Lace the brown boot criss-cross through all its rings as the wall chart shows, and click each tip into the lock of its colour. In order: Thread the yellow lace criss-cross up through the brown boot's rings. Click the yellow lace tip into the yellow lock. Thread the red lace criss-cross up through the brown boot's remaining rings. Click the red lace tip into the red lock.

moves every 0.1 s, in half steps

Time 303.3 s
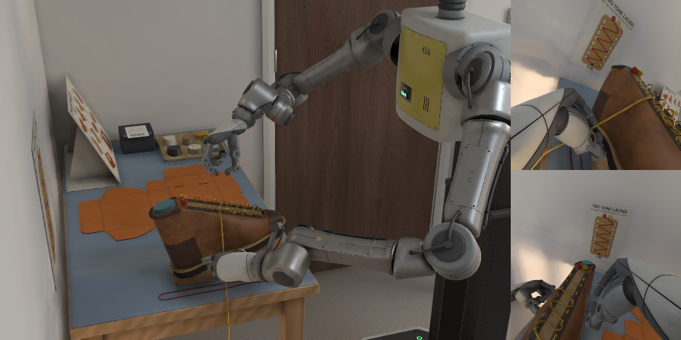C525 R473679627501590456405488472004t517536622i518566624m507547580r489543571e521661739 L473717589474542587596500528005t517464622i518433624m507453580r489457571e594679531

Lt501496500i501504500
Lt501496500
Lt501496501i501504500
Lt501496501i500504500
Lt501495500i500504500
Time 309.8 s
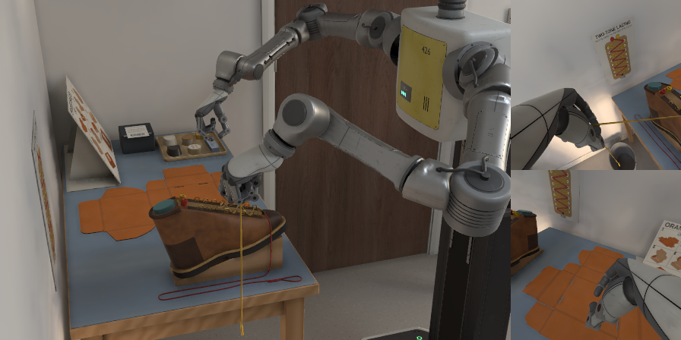C525 R465687710525592470405517472004t517536622i518566624m507547580r489543571e545616786 L488655543494598520596500529000t519453622i520442623m507452568r489454560e592634501

L519444443494502498500t501492496
L520446437494500498500t501492496
L522450435t501491496
L522452435t501491497
L522452433t501491497
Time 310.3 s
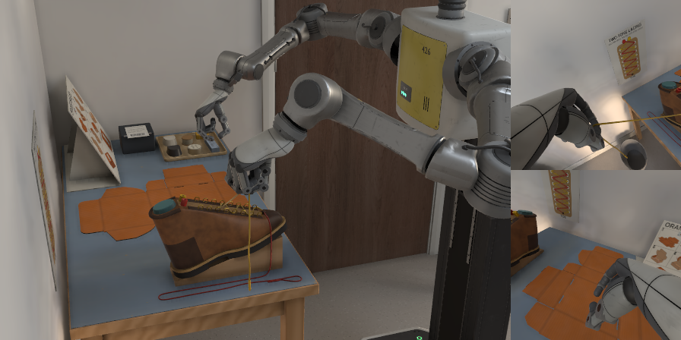C525 R465687710525592470405517472004t517536622i518566624m507547580r489543571e545616786 L493642527495598517596500528000t519453622i520442624m507452568r489454560e599622496

L522454433t501491496
L522456433t501491496
L522456433t501491496
L522458437t501491496
L517466452498500500500t501491496
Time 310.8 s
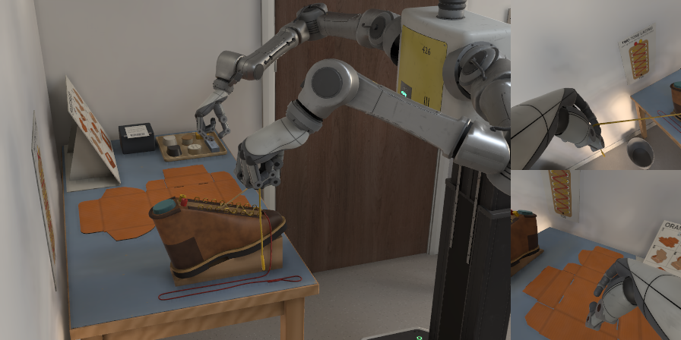C525 R465687710525592470405517472004t517536622i518566624m507547580r489543571e545616786 L498631510495598517596500528000t519453622i520442624m507452568r489454560e607613493

L513476466t501491496
L508488482t501491496
Lt501491496
Lt501491496
Lt501491496
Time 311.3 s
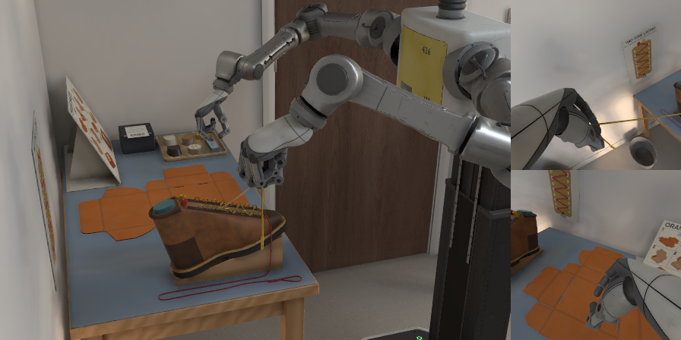C525 R465687710525592470405517472004t517536622i518566624m507547580r489543571e545616786 L499629506495598517596500528000t519453622i520442624m507452568r489454560e609611493

Lt501491496
Lt501491496
R504498500 Lt501491496
Lt501491496
L504498500t501491496
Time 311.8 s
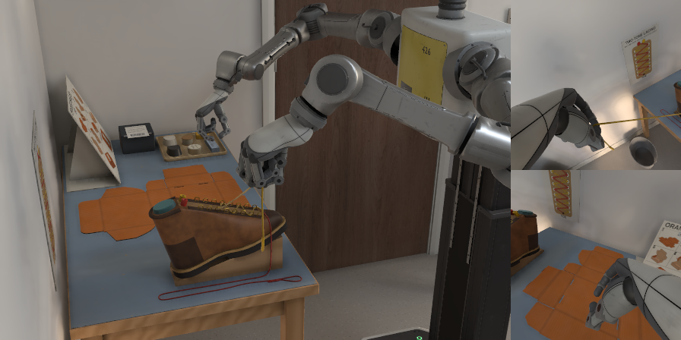C525 R465687710525592470405517472004t517536622i518566624m507547580r489543571e545616786 L499629506495599516596500528000t519453622i520442624m507452568r489454560e609611493

Lt501491496
Lt501491496
Lt501491496
Lt501491496
L504502504t501491496
